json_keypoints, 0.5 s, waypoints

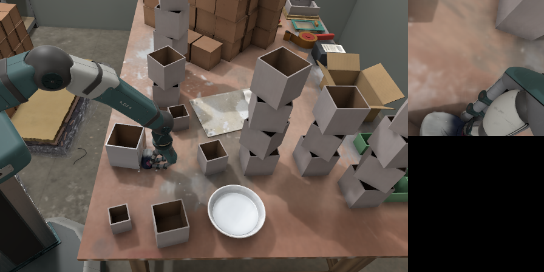R 195 543 799, -46 -39 -80, 61 51 -60, 0, tips 11 35 124, 23 45 124, 5 49 126. Base. Camera 775 180 1709, -46 48 -74, 65 75 8
{"arm": {"points": [250.8, 589.0, 894.3, 189.0, 537.5, 804.7, 201.3, 547.6, 792.6], "thumb": [11.2, 35.2, 124.3], "index": [23.3, 45.4, 124.1], "middle": [4.6, 49.1, 126.4]}, "base": [0.0, 0.0, 0.000]}

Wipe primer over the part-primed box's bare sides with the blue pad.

{"arm": {"points": [266.3, 589.1, 983.5, 205.1, 537.2, 893.7, 217.3, 547.4, 881.7], "thumb": [16.6, 53.1, 118.4], "index": [19.7, 37.5, 120.8], "middle": [4.3, 41.9, 122.3]}, "base": [0.2, 0.0, 0.000]}
